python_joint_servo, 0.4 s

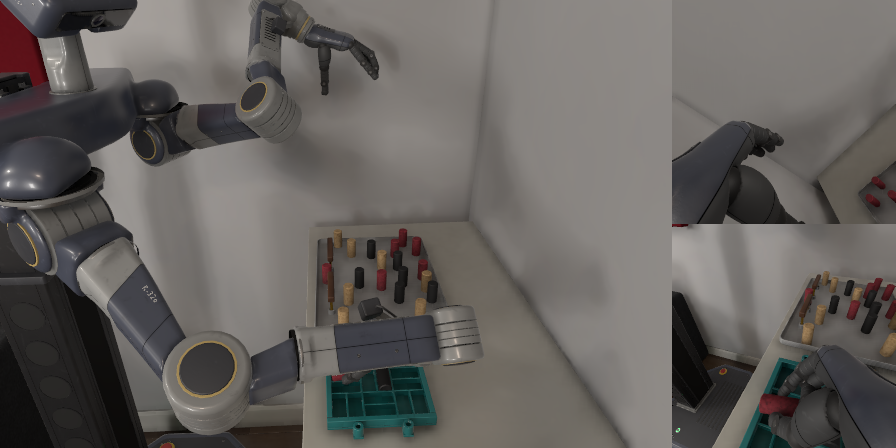R joints 35 69 -75 48 109 -108 -62, 459 -197 915, -57 -1 -82, -2 100 0, 7, tips 14 32 124, 15 65 125, 6 44 64, -10 42 57, -22 42 52. L joints -27 109 47 98 -60 -110 -67, 489 303 1288, 31 8 -95, -95 12 -30, 96, tips 15 12 123, 21 -106 124, 4 -106 125, -13 -107 122, -28 -104 102. Torso joints 578. Base. Camera 441 -769 1471, 1 89 -45, 100 -2 -2
right.servo_j([0.604, 1.204, -1.303, 0.839, 1.908, -1.879, -1.078])
right.gripper.move(0.007)
right.move_thumb(0.014, 0.032, 0.124)
right.move_index(0.015, 0.065, 0.125)
right.move_middle(0.006, 0.044, 0.064)
right.move_ring(-0.010, 0.042, 0.057)
right.move_little(-0.022, 0.042, 0.052)
left.servo_j([-0.466, 1.902, 0.817, 1.717, -1.055, -1.921, -1.175])
left.gripper.move(0.096)
left.move_thumb(0.015, 0.012, 0.123)
left.move_index(0.021, -0.106, 0.124)
left.move_middle(0.004, -0.106, 0.125)
left.move_ring(-0.013, -0.107, 0.122)
left.move_little(-0.028, -0.104, 0.102)
torso.move(0.578)
base.move(0.000, 0.000, 0.000)

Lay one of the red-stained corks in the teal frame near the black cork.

right.servo_j([0.654, 1.179, -1.287, 0.864, 1.910, -1.849, -1.020])
right.gripper.move(0.000)
right.move_thumb(0.014, 0.038, 0.122)
right.move_index(0.016, 0.059, 0.123)
right.move_little(-0.021, 0.041, 0.053)
